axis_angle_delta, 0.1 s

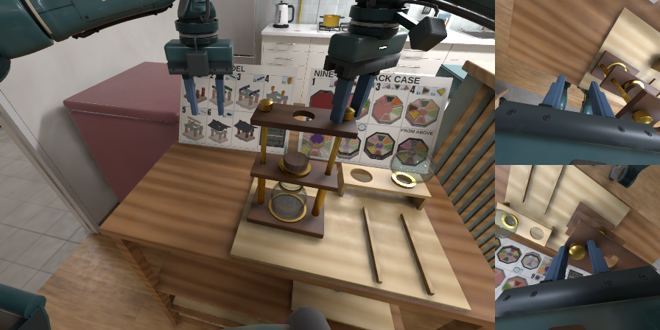R 500 -66 315, 0 0 -100, -68 73 0, 35. L 503 196 292, 0 0 -100, 23 -97 0, 42. Base. Camera 112 20 492, 75 18 -64, 23 -97 0

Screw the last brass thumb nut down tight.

right position: 0.1 0.0 0.0; rotation: 0.14 -0.27 0.95 0.1; gripper: 0.2
left position: 0.0 0.0 0.0
base: 0.0 0.0 0.0
